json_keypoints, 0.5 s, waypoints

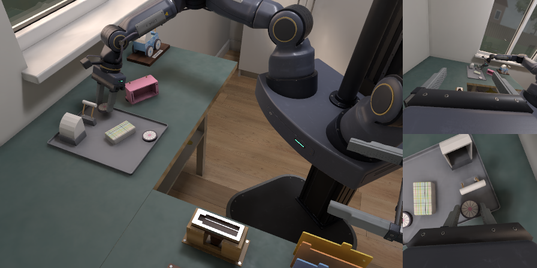R 612 -398 43, 35 15 -93, 39 -92 0, 47. L 386 329 359, 57 -82 -7, -81 -57 15, 110. Camera 721 499 724, -34 -64 -69, -89 45 3
{"right": {"points": [570.2, -415.9, 153.6, 598.8, -367.2, 42.5, 625.1, -428.6, 42.5]}, "left": {"points": [317.6, 427.1, 367.9, 333.1, 291.5, 368.9, 438.1, 365.7, 349.8]}}

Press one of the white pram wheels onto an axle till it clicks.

{"right": {"points": [545.0, -419.1, 223.0, 581.2, -379.8, 111.8, 596.3, -434.8, 111.9]}, "left": {"points": [317.3, 427.5, 367.7, 333.1, 292.0, 368.8, 437.9, 366.3, 349.6]}}
